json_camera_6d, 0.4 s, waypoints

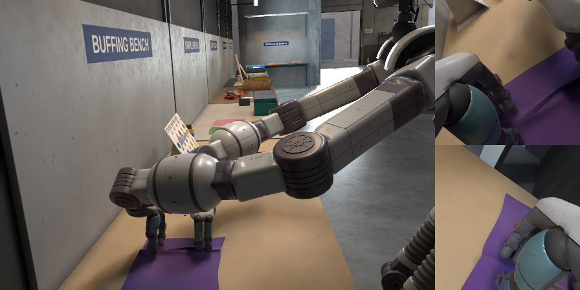R -32 290 1152, 5 97 24, -9 24 -97, 22, tips 21 37 153, 30 79 154, 6 79 155. L -184 295 1154, 5 97 24, -10 25 -96, 28, tips 22 -34 153, 30 -82 154, 6 -82 155. Base. Camera 586, -5 -97 -24
{"right": {"position": [-0.032, 0.290, 1.152], "rotation": [0.994, -0.027, -0.104, -0.095, 0.244, -0.965], "gripper": 0.022, "thumb": [0.021, 0.037, 0.153], "index": [0.030, 0.079, 0.154], "middle": [0.006, 0.079, 0.155]}, "left": {"position": [-0.184, 0.295, 1.154], "rotation": [0.994, -0.020, -0.107, -0.098, 0.248, -0.964], "gripper": 0.028, "thumb": [0.022, -0.034, 0.153], "index": [0.030, -0.082, 0.154], "middle": [0.006, -0.082, 0.155]}, "base": [0.000, 0.000, 0.000]}

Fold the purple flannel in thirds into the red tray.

{"right": {"position": [-0.032, 0.297, 1.158], "rotation": [0.994, -0.028, -0.103, -0.093, 0.241, -0.966], "gripper": 0.023, "thumb": [0.021, 0.037, 0.153], "index": [0.030, 0.079, 0.154], "middle": [0.006, 0.080, 0.155]}, "left": {"position": [-0.180, 0.305, 1.156], "rotation": [0.994, -0.020, -0.107, -0.099, 0.254, -0.962], "gripper": 0.028, "thumb": [0.021, -0.034, 0.153], "index": [0.030, -0.082, 0.155], "middle": [0.006, -0.082, 0.154]}, "base": [0.000, 0.001, 0.000]}
